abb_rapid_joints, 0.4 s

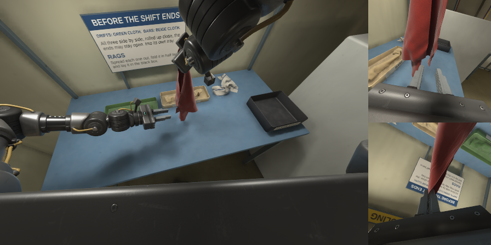R joints 142 0 -120 127 -60 -31 -14, 546 -23 446, 85 19 -48, -46 71 -53, 2. L joints 71 47 -112 118 12 -3 63, 482 62 189, 32 -91 -27, -94 -34 0, 30. Torso joints 839. Base. Head -3 57. Camera 119 -3 671, 54 -3 -84, -5 -100 0
T_ROB_R: MoveAbsJ [141.9,0.4,-119.8,127.0,-59.9,-30.7,-13.6], vmax, fine, tool0;
T_ROB_R: g_MoveTo 2.2;
T_ROB_L: MoveAbsJ [71.4,47.3,-112.4,117.6,11.6,-3.5,62.7], vmax, fine, tool0;
T_ROB_L: g_MoveTo 29.9;
Set_torso [838.6];
Set_base [0.0,0.0,0.0];
Set_head [-2.9,57.4];

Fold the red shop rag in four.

T_ROB_R: MoveAbsJ [141.9,0.3,-119.7,127.1,-60.0,-30.7,-13.5], vmax, fine, tool0;
T_ROB_R: g_MoveTo 5.4;
T_ROB_L: MoveAbsJ [70.8,42.9,-111.1,114.6,11.0,-4.2,63.7], vmax, fine, tool0;
T_ROB_L: g_MoveTo 21.9;
